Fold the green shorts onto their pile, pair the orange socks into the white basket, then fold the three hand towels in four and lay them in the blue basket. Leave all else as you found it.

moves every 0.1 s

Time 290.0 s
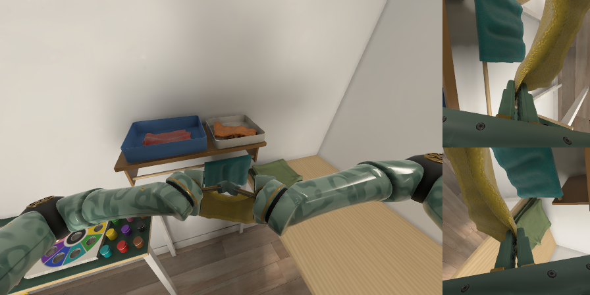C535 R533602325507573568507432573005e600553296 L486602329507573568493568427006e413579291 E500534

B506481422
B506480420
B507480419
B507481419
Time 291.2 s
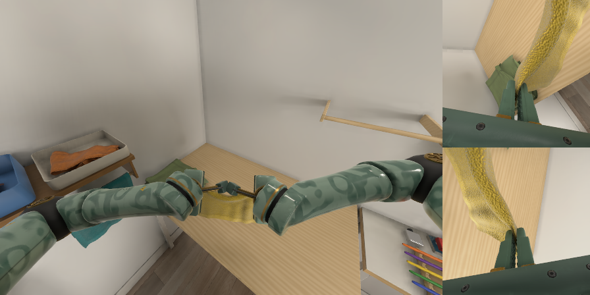C535 R533602325507573568507432573005e602553294 L486602329506573568493568427006e414579292 E500534

B503492468
B502495477
B501497487
hold
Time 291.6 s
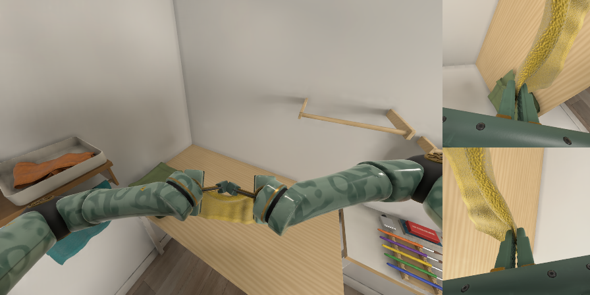C535 R533602325507573568507432573005e600553295 L486602329506573568493568427006e412579291 E500534

hold
hold
hold
hold
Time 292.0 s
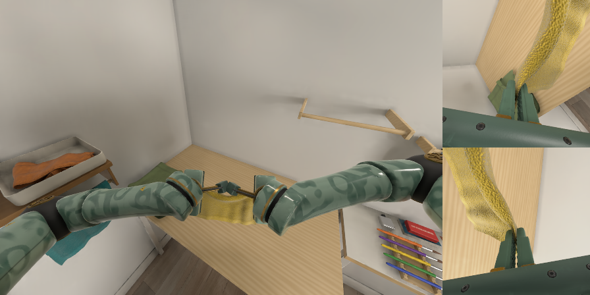C535 R533602325507573568507432573005e600553296 L486602329507573568493568427006e413579291 E500534

hold
E499502
E488516
E470542
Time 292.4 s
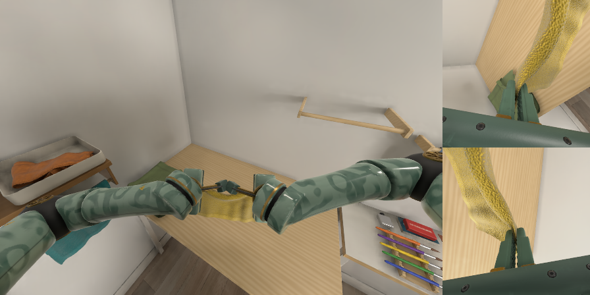C536 R532602325506573568506432573005e599553297 L485602329506573568494568427006e412578290 E499535

E452567
E446575
E457560
hold
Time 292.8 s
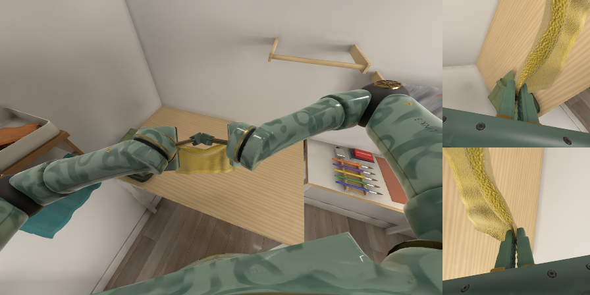C552 R511595331492573568492432573005e583546317 L465595326492573568508568427006e401572273 E488551

hold
hold
hold
hold
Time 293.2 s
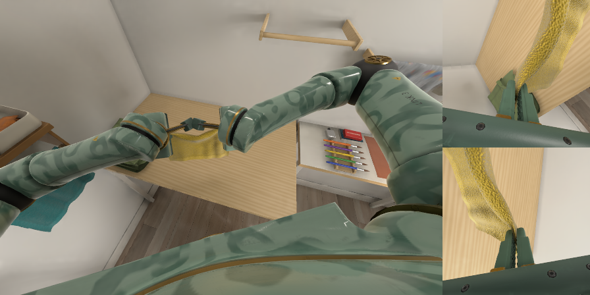C555 R507594332490573567489432572005e580545320 L461594325490573567511568428006e399571270 E486554

hold
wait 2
L501500500
R503501500500502500500 L503501503500502500500
R507503502499504500500 L507503507500504500500
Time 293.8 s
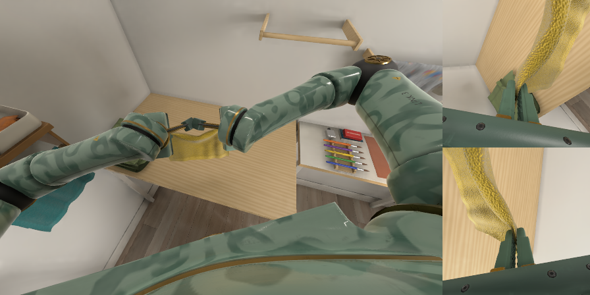C555 R508594332491573568490432572005e580545320 L462594326490573567510568428006e399571270 E486554

R510505503499506500500 L511504512499506500500
R513506504499508501500 L515506516499508501500
R517508505499510501500 L519508521499510501500
R520510505498512500500 L522510524498512500500
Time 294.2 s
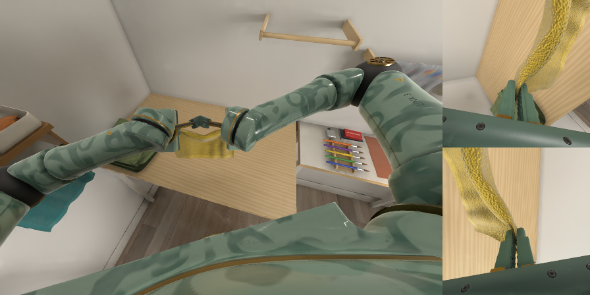C555 R513597334498574567498433574005e582546320 L468597333497574567501567426006e403571272 E486554

R523511506498513500500 L526510527498513500500
R524512507498514501500 L527511528498514500500
R524512507498514501500 L528511529498515500500
R524511506498514500500 L527511529498515500500
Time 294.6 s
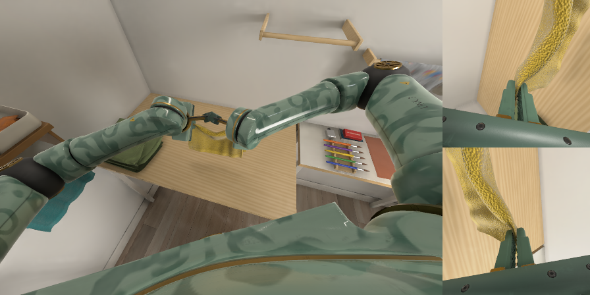C555 R524602337511576564514435575005e586547318 L479602345510577563486564425006e410571277 E486554

R524511506498514500500 L527512528499515500500
R524512506498515501500 L527512528499515500500
R522511505498514501500 L526511526498514500500
R521510505498512501500 L524509524498513500500
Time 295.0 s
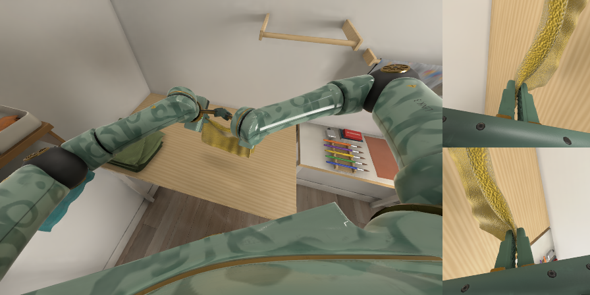C555 R533607339522578559528437573005e590548317 L490607356522578558472562427006e421570282 E486554

R518509504498510501500 L520508521499511500500
R514507503499509500500 L516507517500509500500
R510505502499507500500 L512505512500507500500
R507503502499505500500 L509503508499505500500
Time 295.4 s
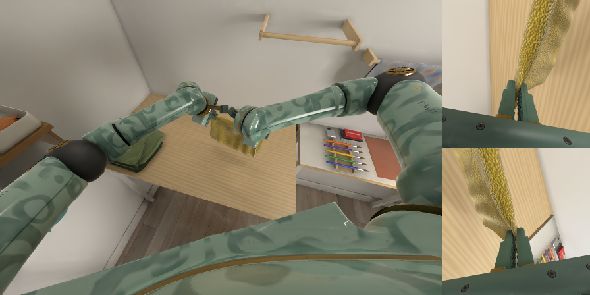C555 R540611341530579553540439569005e593548315 L498611365531579553460561431006e430568285 E486554

R504501501 L504501504
L502499501
L500499500501500500500
hold
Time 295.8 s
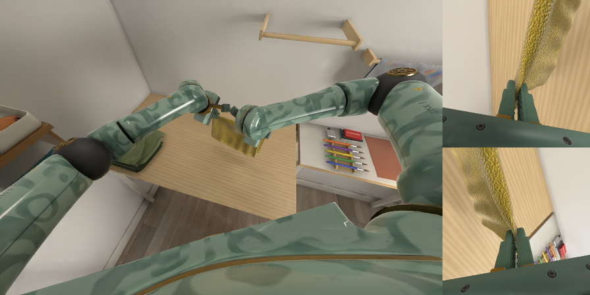C555 R541611341531580552541440568005e593548315 L499611367532580552459560432006e432568286 E486554

hold
hold
hold
R500503499 L499503499
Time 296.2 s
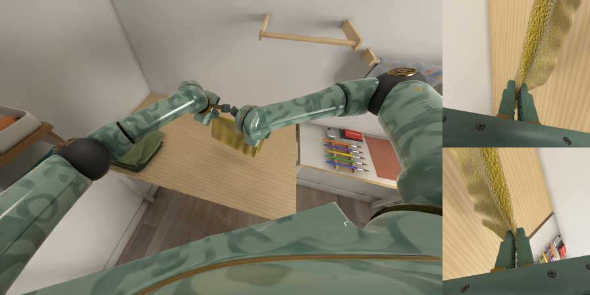C555 R541611341531580552541440568005e593548315 L499611367532579552459561432006e432568286 E486554

R500506499 L499506499
R500510500500500501500 L500510500499500501500
R500513500499500501500 L501513500
R500516499 L501516499499500501500
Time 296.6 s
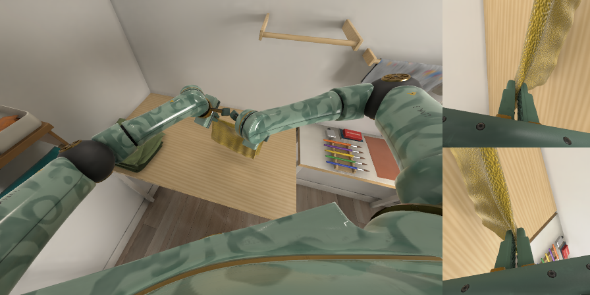C555 R541616342531580551541440569005e593551315 L499616367531580551458560431006e433569286 E486554

R500517499499500501500 L500517499499500501500
R499517499499500501500 L499518499
R498518497499500501500 L498518497499500500500
R496516492 L495516492
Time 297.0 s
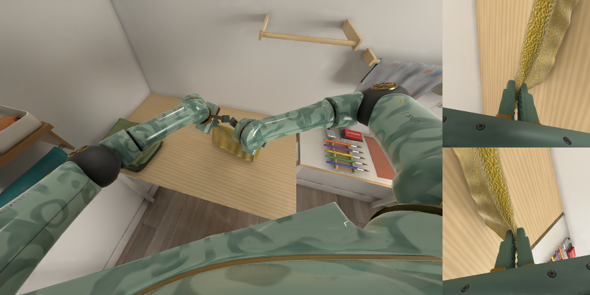C555 R541624341530581550542442570005e592556314 L499624366530581550458558430006e435572284 E486554

R493514486 L492514487
R489512483 L490513483
R488513481 L489513481
R489513482 L489512482
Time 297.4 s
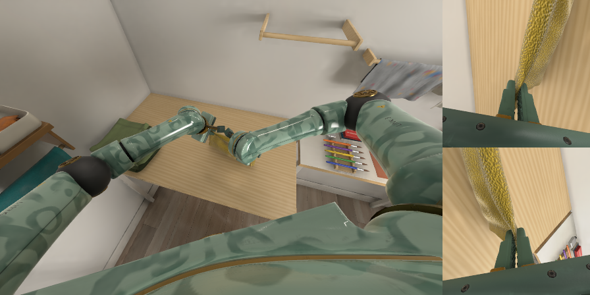C555 R536630333530581550542441570005e588560315 L495630359530581550458558430006e429577281 E486554

R491513483 L490513484
R492514484 L491514485
R491514485 L491514485
R491513485499501501500 L491514485500500501500
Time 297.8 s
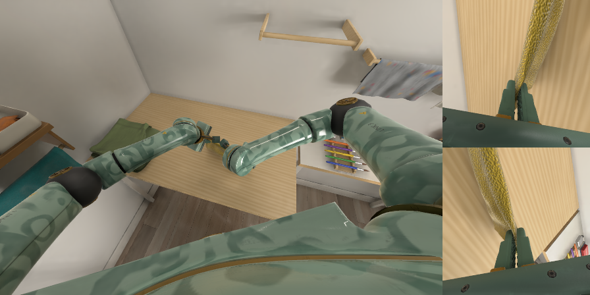C555 R532636327530581550542442570005e582565315 L491636352530581550458558430006e422581276 E486554

R491514484 L492514485
R491514485 L492514485
R492514486 L491514486
R491514485 L491514486
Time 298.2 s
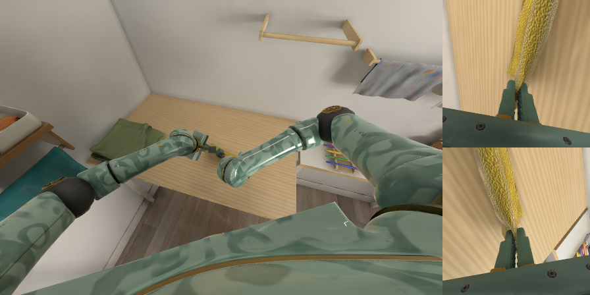C555 R529643321530582549542442570005e576571314 L487643346530581550458558430006e418585272 E486554

R491514485 L491515485
R492514485 L492514485
R492514485 L491514486
R491514486 L492515486
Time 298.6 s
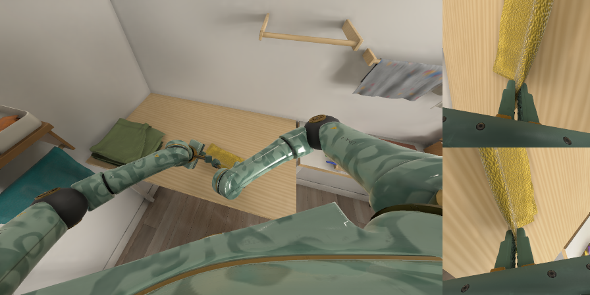C555 R525648315530581549542442570005e571576312 L484648340530581550458558430006e414588267 E486554

R491515485 L491515486
R492515486 L492515486
R492515486 L491515486
R492514486 L492514486
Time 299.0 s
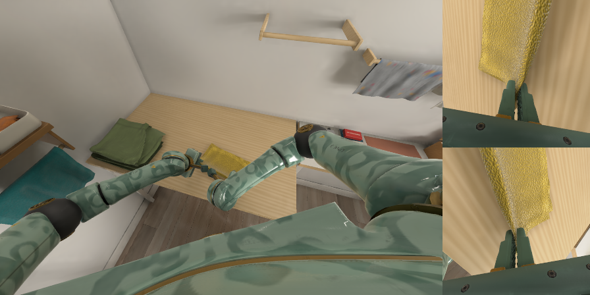C555 R521656308531581549542442570005e565582309 L479656334530581550458558430006e411591261 E486554

R492513487 L493513487
R494511489 L494512489
R495508492 L495509492
R497507494 L496507494
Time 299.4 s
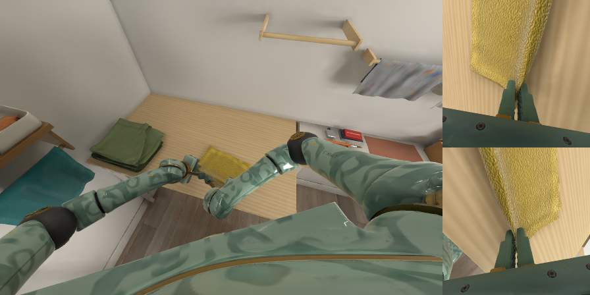C555 R519660304530582549542442570005e561586306 L477660330530581550458558430006e409593257 E486554

R498505495 L498505495
R499502497
L500500499
hold
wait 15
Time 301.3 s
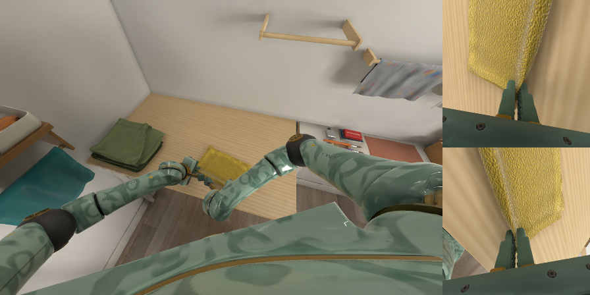C555 R518661303530582549542442570005e561587306 L477661329530581550458558430006e408594256 E486554

R500500499501500500517 L500500500500501500516
hold
L499499500500500500500
hold
